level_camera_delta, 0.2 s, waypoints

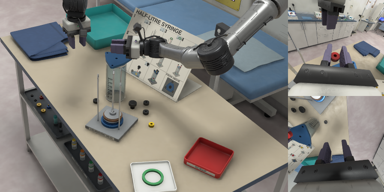R -206 868 1501, 0 100 0, -85 0 -52, 33. L -63 891 1530, -100 5 6, 6 0 100, 24. Base. Camera 1191, 4 59 80, 100 -6 0

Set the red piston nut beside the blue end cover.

R500500500 L501537513500501500488 B500500500
